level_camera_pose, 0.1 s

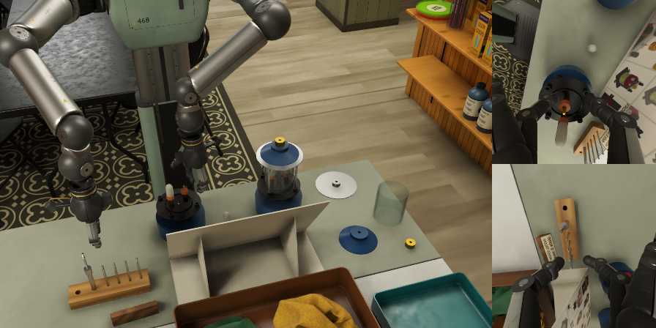R -397 936 877, -1 100 0, -23 -1 97, 29, tips 0 -24 145, 23 102 129, 0 22 147, -23 98 133. L -168 979 1120, -1 100 0, 55 0 -83, 31, tips 0 25 145, 23 -102 129, 0 -23 147, -23 -101 131. Base. Camera 1146, -1 63 78, 100 2 0
R401734469499600500477499597029t500500500i500500500m500500500r500500500 L458745530499600500555500417031t500500500i500500500m500500500r500500500 B500500500

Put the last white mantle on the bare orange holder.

Rt500499500m500501500r500504496 L465752531499600501528501404031i500501500r500499499
